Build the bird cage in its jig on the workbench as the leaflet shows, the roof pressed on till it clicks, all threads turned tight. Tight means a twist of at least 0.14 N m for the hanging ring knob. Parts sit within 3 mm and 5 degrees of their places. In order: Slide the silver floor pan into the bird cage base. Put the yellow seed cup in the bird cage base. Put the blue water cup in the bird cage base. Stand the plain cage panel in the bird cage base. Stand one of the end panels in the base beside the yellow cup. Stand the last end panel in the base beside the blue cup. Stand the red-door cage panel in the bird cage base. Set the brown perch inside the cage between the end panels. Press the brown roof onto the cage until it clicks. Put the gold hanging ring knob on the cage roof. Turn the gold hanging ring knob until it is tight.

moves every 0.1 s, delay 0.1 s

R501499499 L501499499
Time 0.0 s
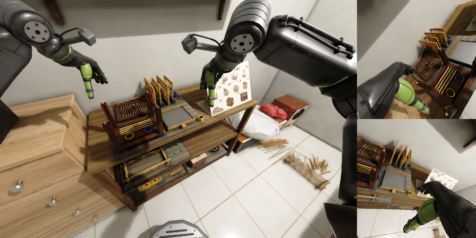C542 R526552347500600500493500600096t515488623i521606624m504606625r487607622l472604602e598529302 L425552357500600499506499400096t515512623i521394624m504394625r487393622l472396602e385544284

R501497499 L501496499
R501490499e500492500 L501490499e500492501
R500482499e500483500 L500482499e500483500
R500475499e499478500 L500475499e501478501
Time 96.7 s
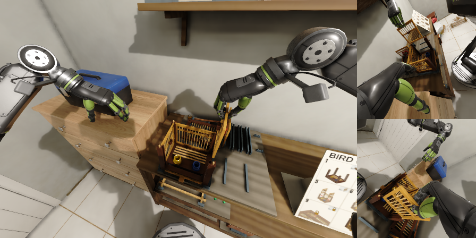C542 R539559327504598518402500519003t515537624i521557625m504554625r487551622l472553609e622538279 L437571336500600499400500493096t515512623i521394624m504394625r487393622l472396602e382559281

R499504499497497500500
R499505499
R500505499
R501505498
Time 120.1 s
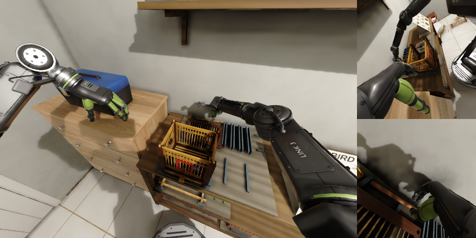C542 R564635410513599503531493595021t515528624i524565625m506565625r490540566l479539560e573561316 L437571336500600499400500493096t515512623i521394624m504394625r487393622l472396602e382559280

R500508498
R500511499500500501500
R500512499
R500512498
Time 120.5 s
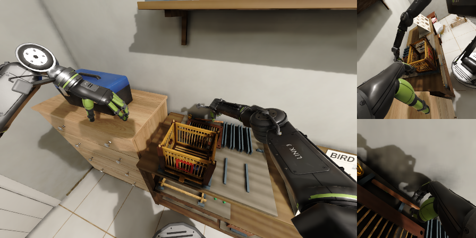C542 R563640410513599503531494595021t515528624i524565625m506565625r490540566l479539560e570565316 L437571336500600499400500493096t515512623i521394624m504394625r487393622l472396602e382559280

R500510498
R500506498500500500500
hold
hold
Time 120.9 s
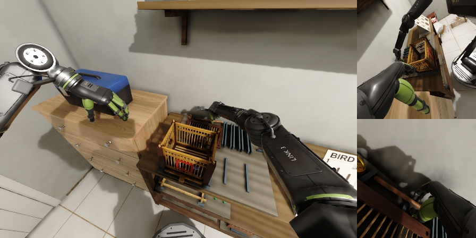C542 R563643410513599502531494595021t515528624i524565625m506565625r490540566l479539560e569567316 L437571335500600499400500493096t515512623i521394624m504394625r487393622l472396602e382559280

R501498498
hold
hold
R501498498
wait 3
Rt500504500i500495500m500496500
hold
Rt500504500i500495500m500495500
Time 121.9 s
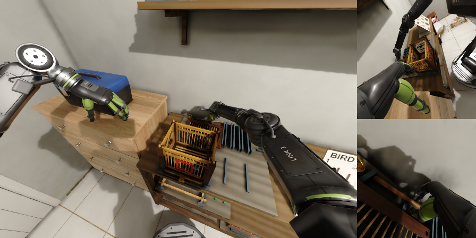C542 R563643410513599502531494595018t515530624i524563625m506564625r490540566l479539560e569567316 L437571336500600499400500493096t515512623i521394624m504394625r487393622l472396602e382559280

Rt500503500i500495500m500495500
Rt500503500i500495500m500495500
Rt500503500i500494500m500495500
Rt500499500i500499500m500495500
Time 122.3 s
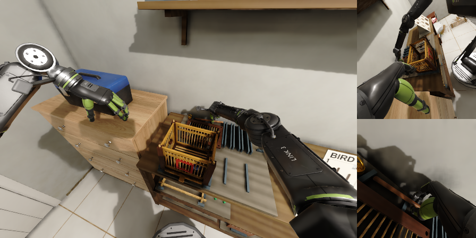C542 R563643410513599502531494595008t515533624i524557626m506557625r490540566l479539560e569567316 L437571336500600499400500493096t515512623i521394624m504394625r487393622l472396602e382559280

Rt500502499i499498499m500499499
Rt501507498i499497498m500499498r500500499l500500499
Rt501511497i499496498m500499498r500500497l501500497
Rm499498499
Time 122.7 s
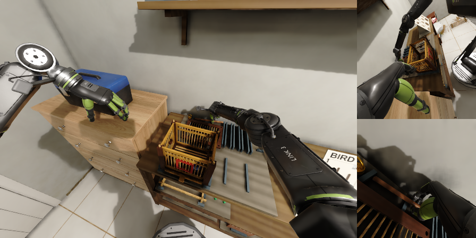C542 R563643410513599502531494595007t515534624i524556625m507556625r490540566l478539559e569567316 L437571336500600499400500493096t515512623i521394624m504394625r487393622l472396602e382559280

Rt501508498i499496499m499497499r500500497l501501497
Ri499495499r500500497l501501497
Rr500500497
Rm500499500r500500497l500500498
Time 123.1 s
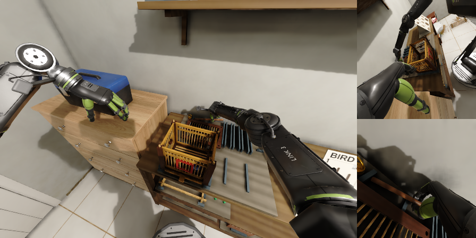C542 R563643410513599502531494595000t516541622i523552625m506554624r490540561l479540555e569567316 L437571336500600499400500493096t515512623i521394624m504394625r487393622l472396602e382559280

R501496498m500499500r500500497l500500498
R501493498t499499502i501498501m501498502r500500506l500499505
R502489497
R502487496t499500501m500497501
